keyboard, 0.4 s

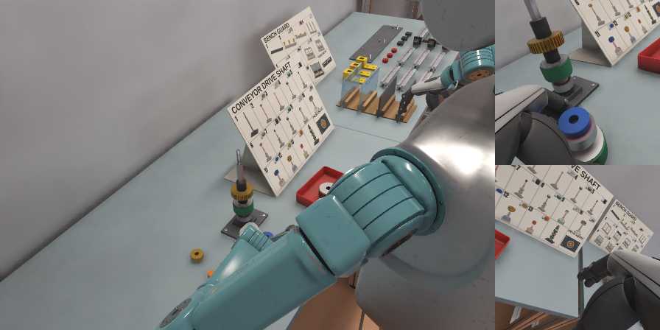R 430 631 984, 0 100 0, -54 0 84, 96, tips 15 -12 123, 21 106 124, 4 106 125. L -3 821 709, 36 91 22, 53 0 -85, 49, tips 15 -14 124, 24 -78 125, 6 -78 125. Base. Camera 844, -4 61 79, 100 6 0

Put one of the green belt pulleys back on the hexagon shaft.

L> a2 r63 w4 x15 thumb 0 -2 -1 index 0 2 0 middle 0 3 -1
